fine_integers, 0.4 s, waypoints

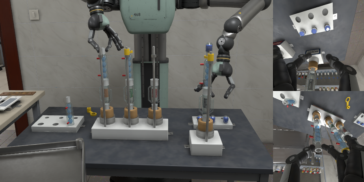R 522 -171 396, 30 17 -94, -43 90 3, 16, tips 0 -18 145, 23 77 145, 0 15 147, -23 78 145. L 473 340 174, 31 -11 -94, 31 95 -1, 39, tips 0 30 145, 23 -102 130, 0 -27 147, -23 -102 129. Base. Camera 1784 99 611, -95 -10 -31, -9 100 -3
52224,-17082,39636,-6129,27300,1494,1577,0,-1807,14467,2303,7711,14470,0,1540,14711,-2303,7777,14502,47348,34037,17415,4320,27746,-858,3928,0,3002,14476,2303,-10207,12972,0,-2696,14679,-2303,-10208,12949,0,0,0

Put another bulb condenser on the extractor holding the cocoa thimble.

52268,-17065,40029,-6131,27300,1493,2925,0,-2629,14449,2303,8711,13970,0,2407,14651,-2303,8877,13902,45700,36581,13784,8499,27224,-1343,4044,0,2944,14501,2303,-10360,12903,0,-2753,14671,-2303,-10349,12813,2,15,-3
